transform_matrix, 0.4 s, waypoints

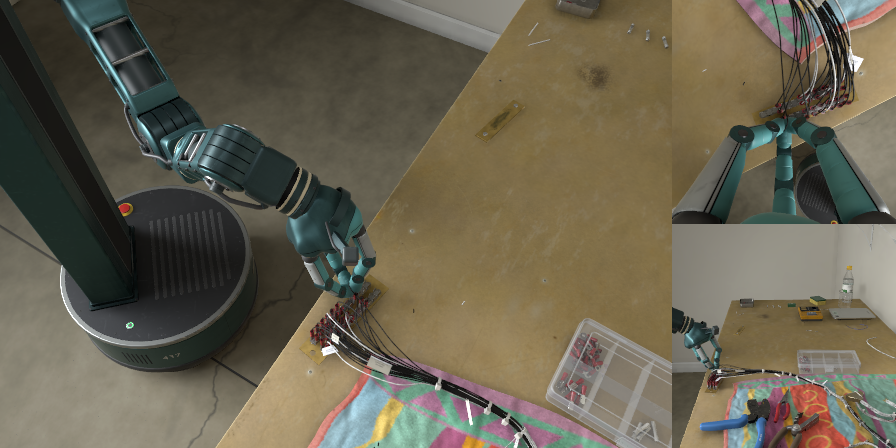R 399 -570 40, 23 -33 -91, -92 24 -32, 0, tips 0 -6 153, 5 3 154, -5 3 152. Camera 290 -931 731, 14 55 -82, 97 -24 0
matrix: -0.325 -0.916 0.235 0.399 -0.912 0.238 -0.333 -0.570 0.250 -0.322 -0.913 0.040; gripper: 0.000; thumb: 0.000 -0.006 0.153; index: 0.005 0.003 0.154; middle: -0.005 0.003 0.152

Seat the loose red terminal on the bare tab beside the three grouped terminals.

matrix: -0.442 -0.863 0.245 0.397 -0.887 0.378 -0.267 -0.571 0.138 -0.335 -0.932 0.051; gripper: 0.027; thumb: 0.000 0.014 0.141; index: -0.021 -0.012 0.134; middle: 0.018 -0.010 0.135
